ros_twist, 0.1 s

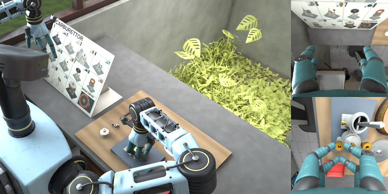R 384 -126 104, 0 0 -100, 100 7 0, 16, tips 19 -16 130, 19 16 131, -19 6 127, -19 -6 127. L 371 432 274, 0 0 -100, 0 -100 0, 112, tips 19 66 131, 19 -66 131, -19 -66 131, -19 66 131. Base. Camera -143 -593 1054, 55 48 -69, 69 -73 4

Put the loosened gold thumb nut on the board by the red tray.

right_twist: {linear: {x: 0.011, y: 0.009, z: 0.012}, angular: {x: -0.01, y: 0.00, z: 0.55}}
right_gripper: {position: 0.001}
right_thumb: {thumb_x: 0.000, thumb_y: 0.000, thumb_z: 0.000}
right_index: {index_x: 0.000, index_y: 0.000, index_z: 0.000}
right_middle: {middle_x: 0.000, middle_y: 0.000, middle_z: 0.000}
right_ring: {ring_x: 0.000, ring_y: 0.000, ring_z: 0.000}
left_twist: {linear: {x: 0.000, y: 0.000, z: 0.000}, angular: {x: 0.00, y: 0.00, z: 0.00}}
left_gripper: {position: 0.112}
left_thumb: {thumb_x: 0.000, thumb_y: 0.000, thumb_z: 0.000}
left_index: {index_x: 0.000, index_y: 0.000, index_z: 0.000}
left_middle: {middle_x: 0.000, middle_y: 0.000, middle_z: 0.000}
left_ring: {ring_x: 0.000, ring_y: 0.000, ring_z: 0.000}
cmd_vel: {linear: {x: 0.000, y: 0.000}, angular: {z: 0.00}}
